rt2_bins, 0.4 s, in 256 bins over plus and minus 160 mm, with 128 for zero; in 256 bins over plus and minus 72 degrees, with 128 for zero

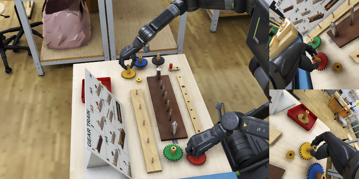R 632 -256 58, 0 0 -100, 100 -1 0, 12, tips 15 33 124, 24 59 125, 7 61 125, -10 40 64, -21 39 58. L 414 318 57, 0 0 -100, -100 0 0, 29, tips 15 -25 124, 24 -68 126, 6 -69 125, -10 -40 66, -21 -39 60. Base. Camera 739 968 1084, -8 -71 -70, -99 13 -2

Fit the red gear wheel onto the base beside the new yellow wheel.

0 128 128 162 128 128 128 255 128 128 128 128 128 128 127 127 127 128 128 125 128 129 126 128 128 128 128 128 128 179 128 128 128 128 128 128 128 128 128 128 128 128 128 128 128 128 128 128
